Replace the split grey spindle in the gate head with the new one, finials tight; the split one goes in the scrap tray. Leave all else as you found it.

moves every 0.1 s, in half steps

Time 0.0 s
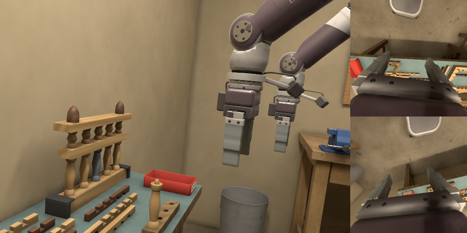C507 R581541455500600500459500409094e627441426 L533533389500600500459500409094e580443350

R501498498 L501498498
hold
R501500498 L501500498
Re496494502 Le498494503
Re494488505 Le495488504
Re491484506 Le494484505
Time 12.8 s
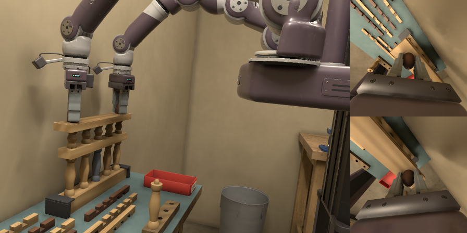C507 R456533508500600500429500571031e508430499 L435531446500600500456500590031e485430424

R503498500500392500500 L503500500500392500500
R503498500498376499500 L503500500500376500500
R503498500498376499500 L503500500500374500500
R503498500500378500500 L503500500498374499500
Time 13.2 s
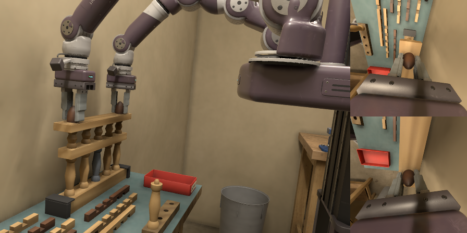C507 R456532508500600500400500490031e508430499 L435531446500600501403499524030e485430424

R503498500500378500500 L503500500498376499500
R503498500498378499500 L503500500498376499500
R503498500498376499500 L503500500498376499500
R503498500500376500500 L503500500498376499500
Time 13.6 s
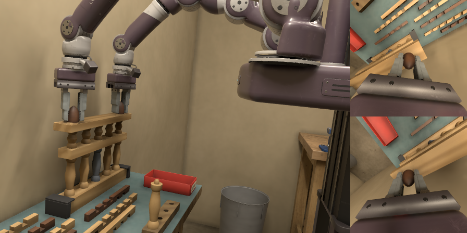C507 R456532508500600500445500417031e508430499 L435531446500600500421500439030e485430424

R503498500500376500500 L503500500500376500500
R503498500500376500500 L504500501500374500500
R503498500500378500500e494498501 L504500501500378500500e499508502
R503498500500378500500 L504500501500378500500
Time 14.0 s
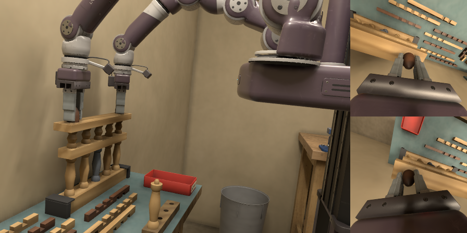C507 R456532508500600500532500405031e508429499 L435531446500600500499500400030e485430424

R503498500500376500500 L504500501500376500500
R503498500500376500500 L504500501500376500500
R503498500498376499500 L504500501498376499500
R503498500498376499500 L504500501498374499500
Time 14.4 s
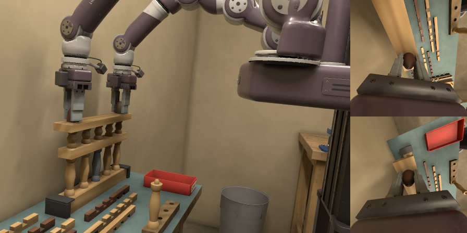C507 R456532508500600499594500466031e507429499 L435531446500600500578501437030e485430424

R503498500500376500500 L504500501500376500500
R503498500500376500500 L503500502500376500500
R503498500500392500511 L503500502500392500511
R503498500500476500500 L503500502500476500500
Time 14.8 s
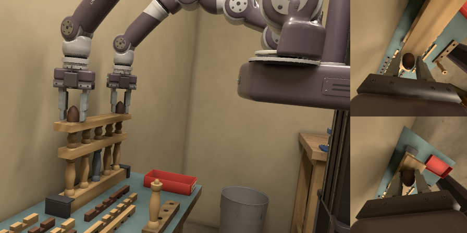C507 R456532508500600500591500542042e508429499 L435531446499600500600500510041e485430424

R503498500500566500500 L503498500501566498500
R501496498500614500500 L503496500501614498500
R502496497500624500500 L503498500500624500500
R504498498500626500500 L503498500502624501500
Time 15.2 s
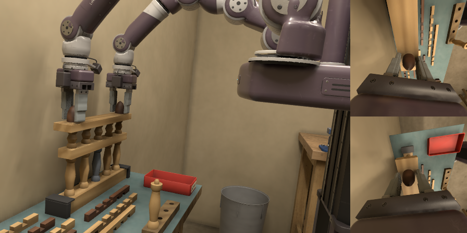C507 R456532508500600499594500465042e508429499 L435531446500600500577500436041e485431424

R503498500500624500500 L501498498502624501500
R502498501501624498500 L501498498500624500500
R503498500501622498500 L501498498500622500500
R501500498500624500500 L503498500500624500500
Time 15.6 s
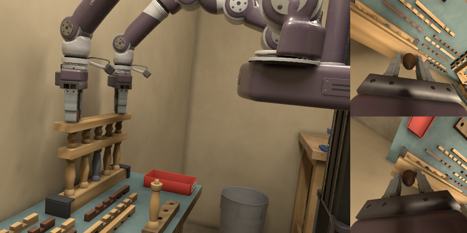C507 R456532508501600500530499405042e508430499 L435531446500600500498500400041e485431424

R501498498502624501500 L504498498502624501500
R503498500502624501500 L504498498502624501500
R503498500500624500500 L504498498500624500500
R503498500500624500500 L503498500500624500500
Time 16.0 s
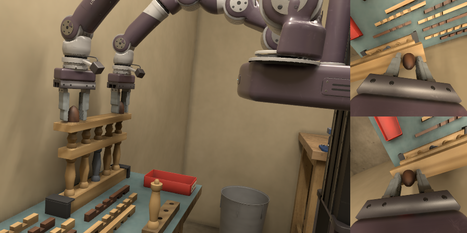C507 R456532508501600500443500418042e508430499 L435531446500600501419500441041e485430424

R503498500500622500500 L502498501500622500500
R501498498502622501500 L501498498500622500500
R501498498502622501500 L502498497500622500500
R503498500500624500500 L504498498502624501500
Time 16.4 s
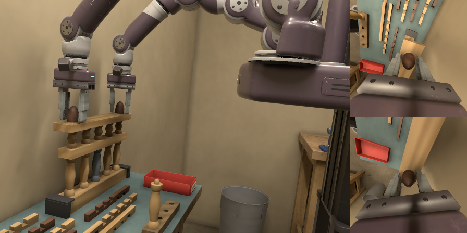C507 R456532508500600500400500493042e508430498 L435531446500600500403500525041e485431424

R503498500499622502500 L503498500502622501500
R503498500502624501500 L503498500500624500500
R503498500502608501460 L502498501500608500460
R503498500500524500500 L501498498500524500500
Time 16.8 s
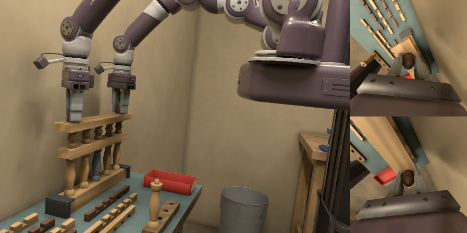C507 R456532508500600500424500565031e508430499 L435531446500600500449500586030e485431424

R503498500500432500500 L501498498500432500500
R503498500500386500500 L501498498500386500500
R503498500500376500500 L501498498499376502500
R503498500500376500500 L501498498499376502500
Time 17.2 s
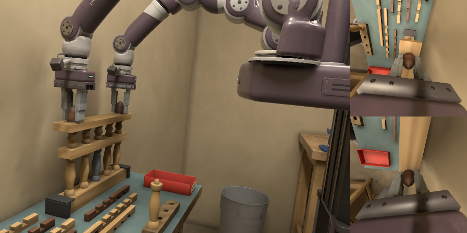C507 R456532508500600500400500491031e508430499 L435531446500600500403500524030e485431424

R503498500500378500500 L501498498500376500500
R503498500498376499500 L504498498500376500500
R503498500498376499500 L504498498498378499500
R503498500500376500500 L504498498498376499500
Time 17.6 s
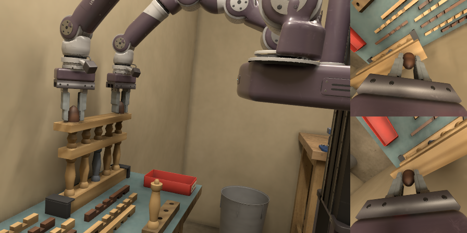C507 R456532508500600499445500416031e508430499 L435531446500600501421500439030e485431424

R503498500500376500500 L504498498498376499500
R503498500500376500500 L506498499498376499500
R503498500500376500500 L506498499498376499500
R503498500500376500500 L506498499498376499500
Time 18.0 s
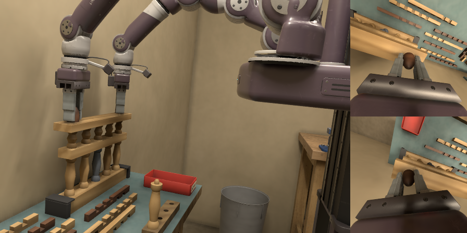C507 R456532508500600500531500405031e508430499 L435531446499600501499501400030e486431424

R503498500500378500500 L506498499498378499500
R503498500500376500500 L506498502498376499500
R503498500498376499500 L506498502498374499500
R503498500498376499500 L506498502500374497500
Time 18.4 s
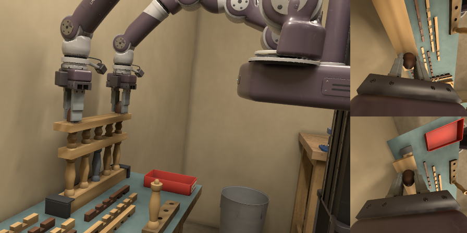C507 R456532508500600500589500455031e508430499 L435531446499600500570501429030e486431424

R503498500498376499500 L506498502500376497500
R503498500498376499500 L505498504500378497500
R503498500500386500500 L503498502498386499500
R503498500500428500500 L503498502500428500500
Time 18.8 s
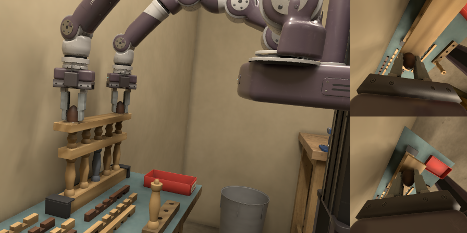C507 R456532508500600500588500547031e508430499 L435531446500600500599500516030e486431424

R503498500500472500500 L503498502501472498500
hold
hold
R503498500500550500510 L503498502500552500511
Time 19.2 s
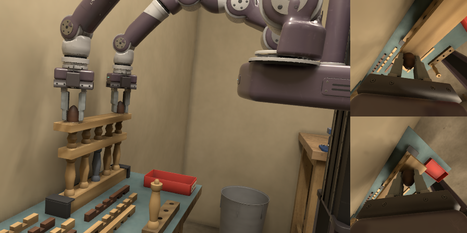C507 R456532508500600500587500549033e508430499 L435531446500600500598500518031e486431424

R503498500500600500500 L503498502502602501500
R503498500500622500500 L502498501501624498500
R503498500500624500500 L503498500501624498500
R501498498500626500500 L503498500501624498500
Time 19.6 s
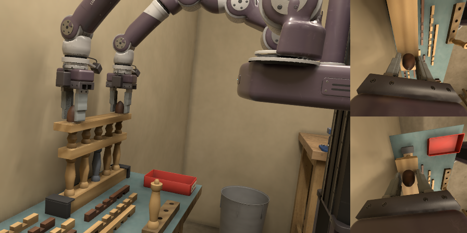C507 R456532508500600500593500464041e508430499 L435531446500600500577500436041e486431424

R501498498500624500500 L501498498502624501500
R503498500500624500500 L501498498502624501500
R503498500500624500500 L503498500500624500500
R503498500500622500500 L503496500500622500500
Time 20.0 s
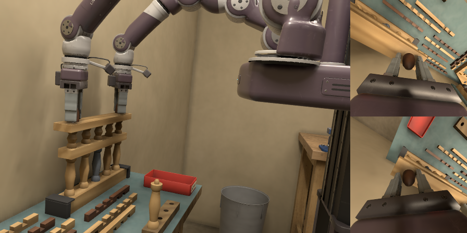C507 R456532508500600499530499405041e508430499 L435531446500600500498500400041e486431424

R503498500500624500500 L503498500500624500500
R503498500500624500500 L501498498500624500500
R503498500500624500500 L503498500500624500500
R501498498500622500500 L503498500502622501500
